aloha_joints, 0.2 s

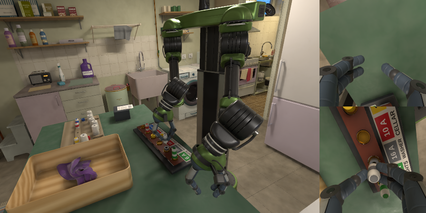R joints -49 33 89 -40 -105 -122, 503 166 107, 0 0 -100, -90 43 0, 12, tips 0 -16 145, 12 14 146, -12 14 146. L joints 32 34 90 39 -104 125, 598 472 113, 0 0 -100, 77 -63 0, 30, tips 0 24 145, 12 -23 147, -12 -23 147. Torso joints 593. Base. Camera 902 685 529, -55 -74 -38, -78 62 -7
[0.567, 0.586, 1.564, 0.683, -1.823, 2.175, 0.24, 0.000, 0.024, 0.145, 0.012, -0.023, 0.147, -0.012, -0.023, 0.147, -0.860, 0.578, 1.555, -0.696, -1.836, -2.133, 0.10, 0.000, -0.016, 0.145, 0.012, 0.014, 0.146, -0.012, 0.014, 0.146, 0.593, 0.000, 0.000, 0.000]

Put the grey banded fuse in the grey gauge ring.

[0.566, 0.586, 1.564, 0.683, -1.823, 2.176, 0.24, 0.000, 0.024, 0.146, 0.012, -0.023, 0.147, -0.012, -0.023, 0.147, -0.865, 0.577, 1.542, -0.691, -1.826, -2.116, 0.00, 0.000, -0.008, 0.143, 0.012, 0.008, 0.144, -0.012, 0.006, 0.143, 0.593, 0.000, 0.000, 0.000]
